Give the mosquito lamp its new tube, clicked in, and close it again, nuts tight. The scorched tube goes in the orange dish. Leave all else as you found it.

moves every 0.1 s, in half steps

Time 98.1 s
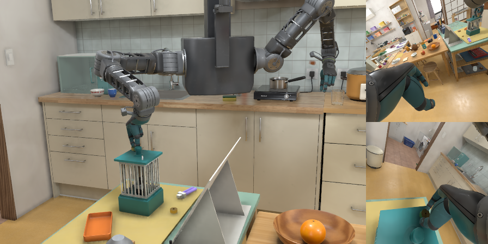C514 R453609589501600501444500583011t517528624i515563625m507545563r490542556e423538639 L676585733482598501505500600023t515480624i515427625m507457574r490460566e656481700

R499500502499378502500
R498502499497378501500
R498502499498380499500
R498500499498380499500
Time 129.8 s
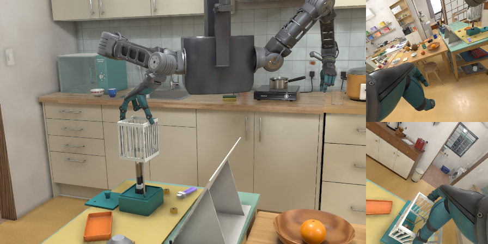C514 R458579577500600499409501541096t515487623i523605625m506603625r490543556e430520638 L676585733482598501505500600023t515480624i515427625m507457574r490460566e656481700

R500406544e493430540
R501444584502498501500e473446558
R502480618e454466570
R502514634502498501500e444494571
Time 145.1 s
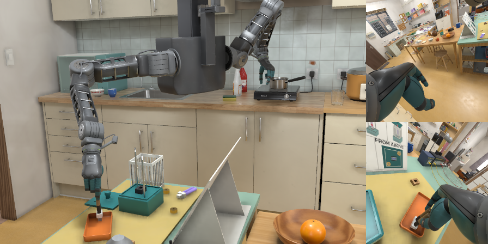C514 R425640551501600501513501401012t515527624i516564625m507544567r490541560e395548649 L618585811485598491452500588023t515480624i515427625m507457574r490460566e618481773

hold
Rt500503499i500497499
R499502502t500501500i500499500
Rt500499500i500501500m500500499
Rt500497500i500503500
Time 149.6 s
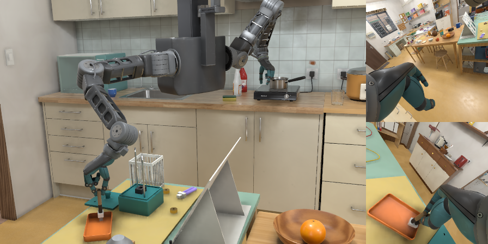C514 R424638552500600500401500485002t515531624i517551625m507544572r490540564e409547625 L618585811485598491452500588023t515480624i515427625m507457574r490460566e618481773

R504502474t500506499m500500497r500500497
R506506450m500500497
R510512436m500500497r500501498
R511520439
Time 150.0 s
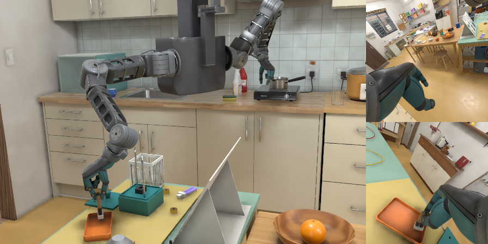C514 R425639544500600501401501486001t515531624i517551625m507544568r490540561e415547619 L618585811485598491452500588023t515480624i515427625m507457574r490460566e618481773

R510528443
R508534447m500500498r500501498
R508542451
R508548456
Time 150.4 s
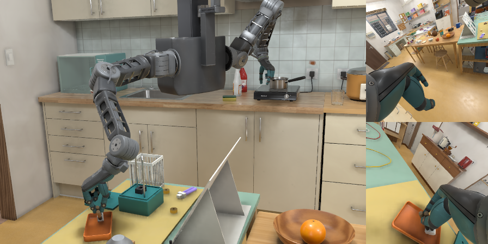C514 R427646532500600501401500486001t515531624i517551625m507544566r490542559e428549609 L618585811485598491452500588023t515480624i515427625m507457574r490460566e618481773

R508552463
R506554471
R502548480
R503540488
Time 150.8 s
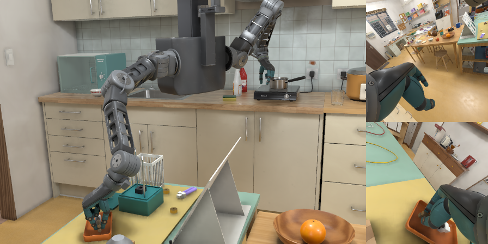C514 R428656526500600501401500486001t514531624i517551625m507544566r490542558e440557604 L618585811485598491452500588023t515480624i515427625m507457574r490460566e618481773

R502526492t502504499i501496499m500500501r500500501
R500516496
R501508498498500499500m500500502
Rt502505499r500500501
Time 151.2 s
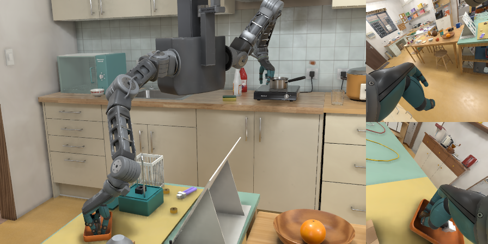C514 R428659525500600500401500486002t514530624i517550625m507544567r490542559e443560603 L618585811485598491452500588023t515480624i515427625m507457574r490460566e618481773

hold
hold
R502506501t501503499i500498499
Rt501500500i500499500
Rt500498500i500502501
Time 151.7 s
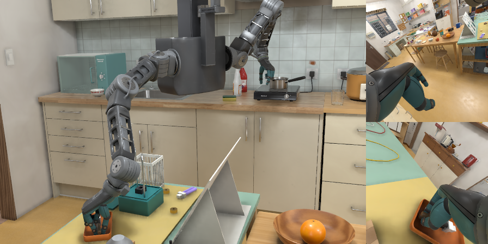C514 R428659525500600500401500486003t514529624i517549625m507544568r490542560e443560603 L618585811485598491452500588023t515480624i515427625m507457574r490460566e618481773

R503496502t500497500i499506501
R503448502t501491500i499517500m500500501r500499501
R500392500t501485499i498525498m500500504r500499503
R495358497t501492500i499518499m500499504r500499504
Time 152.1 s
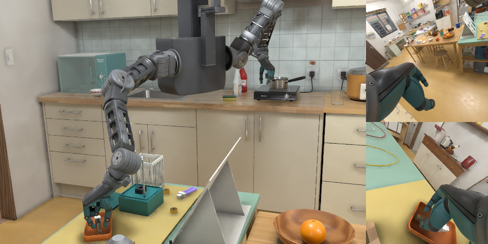C514 R428650525500600500401500485019t514520624i516565625m507544569r490541561e437554605 L618585812485598491452500588023t515480624i515427625m507457574r490460566e618481773

R497356498t501500500i499508500m500499503r500499504
R502358501t501505500m500500503
R503358502t500504500r500500502
R510360511497504501500
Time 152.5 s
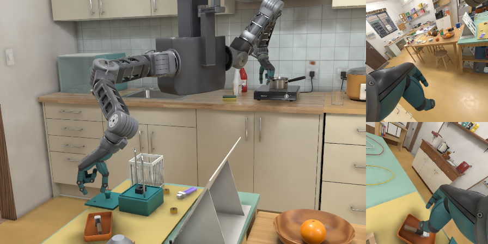C514 R428620525501600500401501485022t515521624i515573625m507543574r490540565e425544611 L618585811485598491452500588023t515480624i515427625m507457574r490460566e618481773

R521368527496506500500
R548400556488514500500
R571434584479520499500
R586468602475526499500
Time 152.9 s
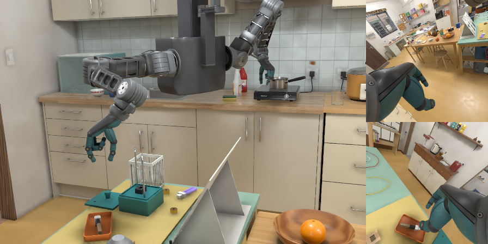C514 R437599535501600490400500494022t515521624i515573625m507543574r490540566e416542618 L618585811485598491452500588023t515480624i515427625m507457574r490460566e618481773

R592488608474528501500
R596498608474528501500
R594502604476526502500
R566502576482518503500
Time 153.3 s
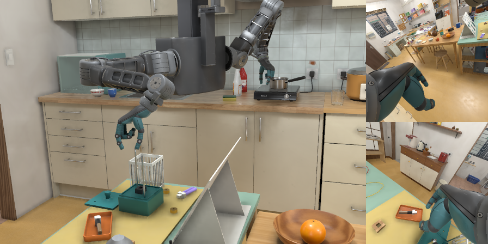C514 R456598555497596471401500513022t515521624i515573625m507543574r490540566e413543620 L618585811485598491452500588023t515480624i515427625m507457574r490460566e618481773

R537500543492510502500
R522500525496508500500e511488490 Le500498500
R517498522496506500500e511480490 Le500498500
R519498523495506501500e512478491
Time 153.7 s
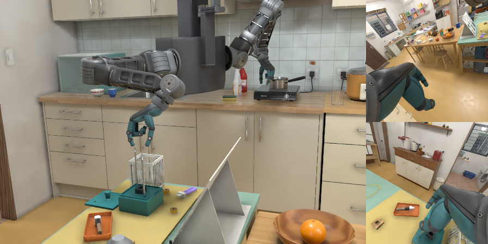C514 R462598562494594466402501519022t515521624i515573625m507543574r490540566e415541618 L618585811485598491452500588023t515480624i515427625m507457574r490460566e618481773

R519500523495506501500e514480492
R519500523496506502500e513482489
R518500520495506501500e512480491
R518500520495506501500
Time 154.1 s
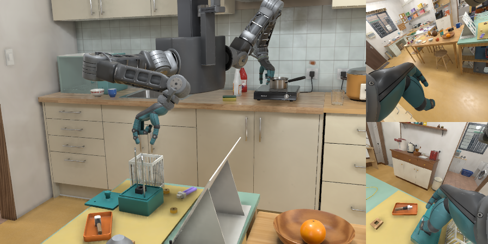C514 R466598567491593463403500523022t515521624i515573625m507543574r490540566e418537616 L618585811485598491452500588023t515480624i515427625m507457574r490460566e618481773

R522500522495506501500
R543502549489512503500
R575502582480520507500e577450453
R595502603476526509500e615436440
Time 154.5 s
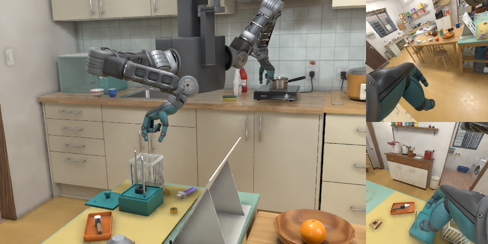C514 R475598576486589456405500531022t515521624i515573625m507543574r490540566e426531611 L618585811484598491452500588023t515480624i515427625m507457574r490460566e618481773

R602504607475526511500e641446439
R599506607477526512500e656466448
R599508607477528512500e668482460
R593532599478526513500
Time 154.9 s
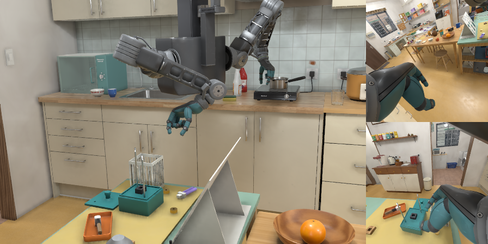C514 R495598598469577445413500549022t515521624i515573625m507543574r490540566e457523600 L618585811484598491452500588023t515480624i515427625m507457574r490460566e618481773

R584564587482522510500
R557600561489516507500
R532624533
R510640511500504500500
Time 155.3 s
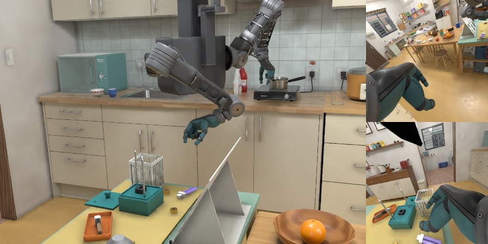C514 R507616610458569442419500558022t515521624i515573625m507543574r490540566e484534598 L618585811485598491452500588023t515480624i515427625m507457574r490460566e618481773

R502642504
R501636503
R499628502
R500600500499498497500
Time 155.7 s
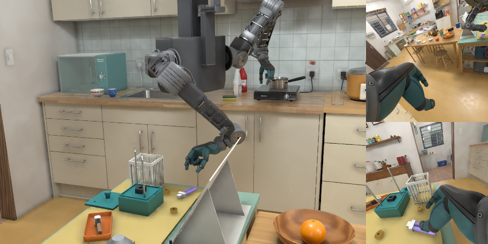C514 R507644611457569442419499559022t515521624i515573625m507543574r490540566e493552600 L618585811485598491452500588023t515480624i515427625m507457574r490460566e618481773

R500566500
R502534501
hold
hold
